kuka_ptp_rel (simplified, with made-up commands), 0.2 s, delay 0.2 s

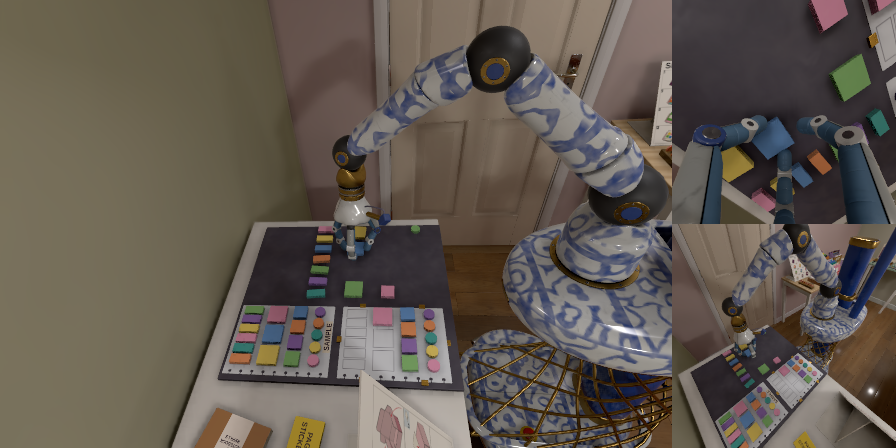R joints 14 42 1 92 14 49 -50, 560 -74 33, 1 20 -98, 90 42 10, 41, tips 0 -30 146, 22 13 146, -26 16 146. Torso joints 519. Base. Camera 473 565 715, 14 -72 -68, -99 -9 -11

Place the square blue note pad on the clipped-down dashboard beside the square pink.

PTP_REL {A1 -2.46, A2 -2.20, A3 0.62, A4 3.03, A5 -0.14, A6 -1.31, A7 1.86}
GRIP(38.0)
